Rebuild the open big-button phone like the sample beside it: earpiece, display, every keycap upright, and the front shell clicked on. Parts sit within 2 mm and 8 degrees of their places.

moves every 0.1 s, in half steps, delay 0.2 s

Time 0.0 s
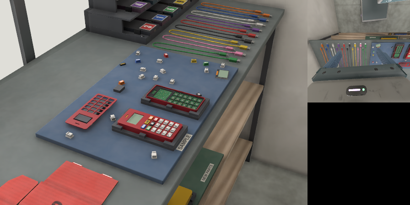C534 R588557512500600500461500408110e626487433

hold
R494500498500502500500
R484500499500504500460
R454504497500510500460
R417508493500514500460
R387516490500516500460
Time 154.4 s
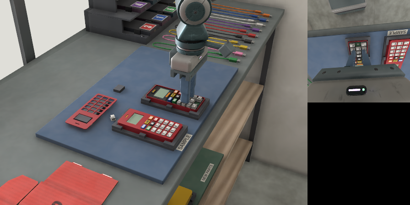C534 R519625445501600500454500411019e581504442

R474476493502480500500
R443486483500466500500
R415494477500458500500
R398500472500454500500
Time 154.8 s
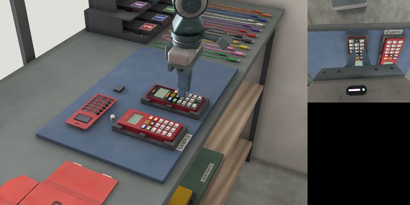C534 R516620444501600501462501407019e582503442

R394500472500454500500
R394500472498454500500
R394502472498454500500
R404508473500454502500
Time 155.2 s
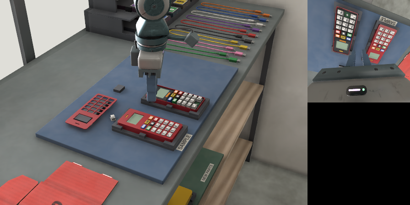C534 R495620439501600501494501400019e570512443

R419514477500456502500
R445522485500466502500
R470526494500478502500
R488520499e488522507
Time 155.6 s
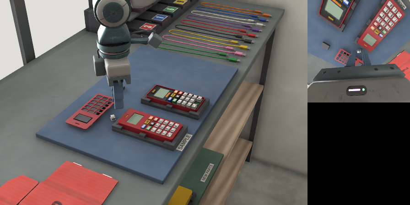C534 R476622433501600500526500403019e557526442

R496512500
R498504502500500500500
hold
hold
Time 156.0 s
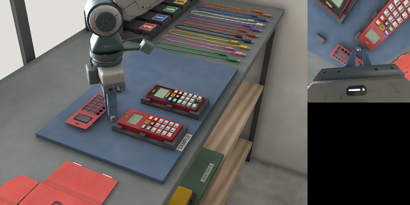C534 R474626433501600500532500405019e554532443

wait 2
R502508500
R502518500
R500520500
R500516498
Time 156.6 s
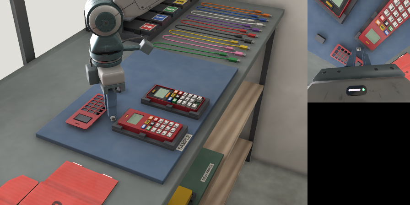C534 R474626433501600500532500405019e554533443

R500510500
R500506500
hold
R500500500
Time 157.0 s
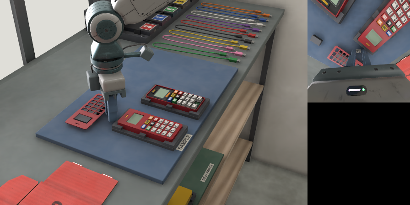C534 R474630433501600500532500405019e553534443

R500500500500500500490
hold
hold
R500500500500500500495
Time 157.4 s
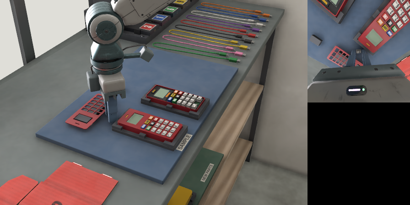C534 R474630433501600500532500405017e552534443

hold
hold
R502500500500500500504
hold
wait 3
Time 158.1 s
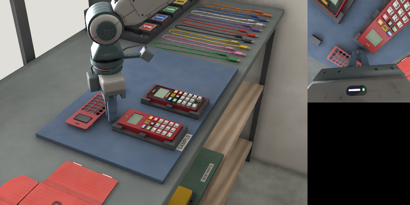C534 R474630433501600500532500405012e553534443

hold
R500490500
R502480502500502502500
R512468503500510502500
R530462506498520500500
R563460510498532500500
R593466517500540500500
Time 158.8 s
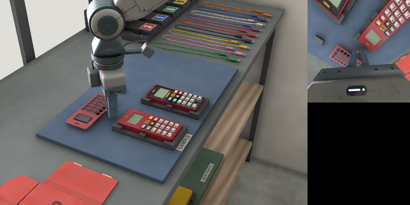C534 R475627433500600500530500405012e554531443

R613478522500546498500
R620492523500548498500
R620500523500548498500
R618502523500546498500
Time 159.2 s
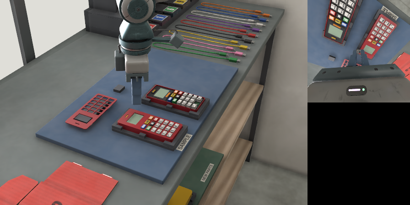C534 R492620436500600500503500400012e567516444

R607504520500546498500
R591510517500544498500
R561514513500532498500
R533516508500520500500
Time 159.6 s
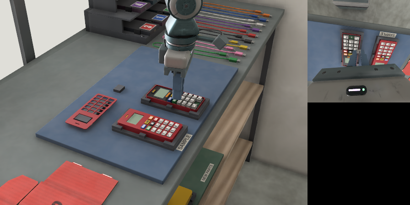C534 R515620441500600500470500405012e582503441

R512514503500510500500
R504508500
hold
hold
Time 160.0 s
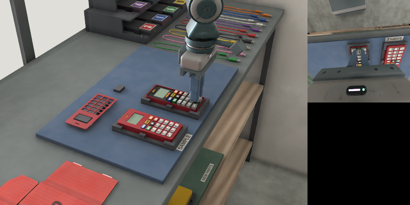C534 R524623442500600500454500411012e585501440

hold
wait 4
R500504500
R498506500
R498506500
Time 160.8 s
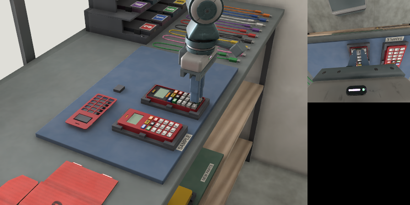C534 R524624442500600500454500411012e585501440

R500504500
R500504502
R500504502
R500502500
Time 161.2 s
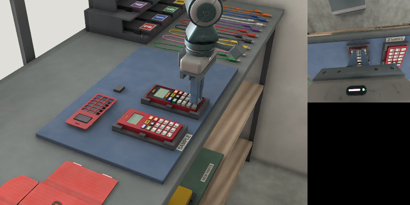C534 R524625442500600500454500411012e584501440

hold
hold
hold
R500500500500500500510
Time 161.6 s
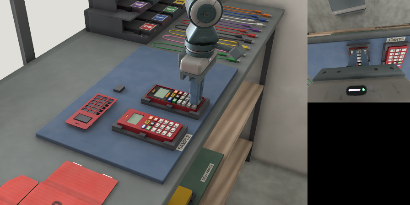C534 R524625442500600500454500411012e584502440

R500500500500502500507
hold
R500500500500500500500
hold
hold
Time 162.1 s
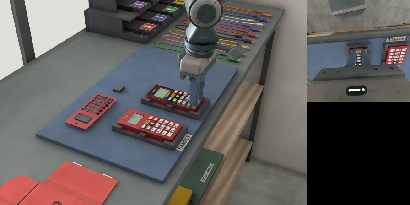C534 R524625442500600500454500411019e584502440

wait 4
R500490502
R498480500502498498540
R488474499502484498540e506498506
R470478498500468498538
R438486500498450500500
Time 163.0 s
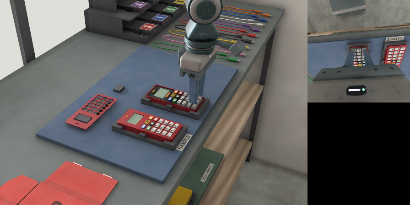C534 R524623442501600501455501411043e585501440

R408494495500434500500
R387500492500426500500
R383500493500424500500
R384500495500424500500
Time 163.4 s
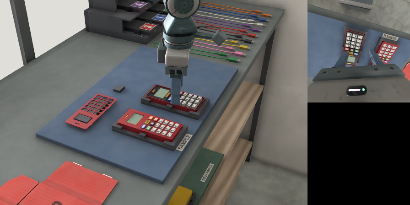C534 R509620442501600501492501400066e580505444

R381500493500424500500
R379500493500424502500
R383500493498424502500
R396506496500426502500
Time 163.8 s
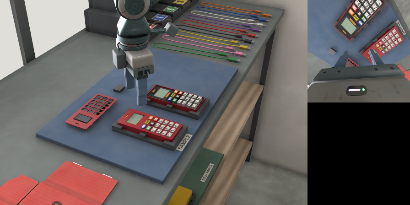C534 R485620440502600501545500411066e565521448

R410514495500430502500
R438522496500446502500
R466526498500464502500
R486520501500482502500
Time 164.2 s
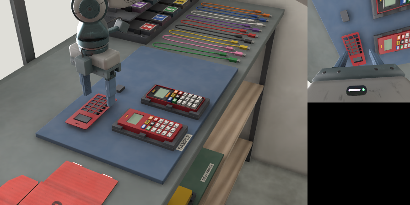C534 R465622439501600500583499444066e550540446

R494512500
hold
hold
hold
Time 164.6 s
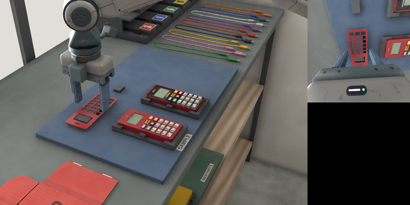C534 R462626439501600500589499454066e547547445

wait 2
R502508500
R502516498
R500518500
R500514500
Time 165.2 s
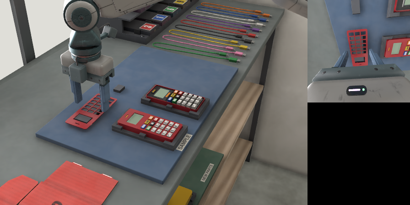C534 R462627439501600500589500454066e547547445

R500510500
R500508500
hold
R500502500
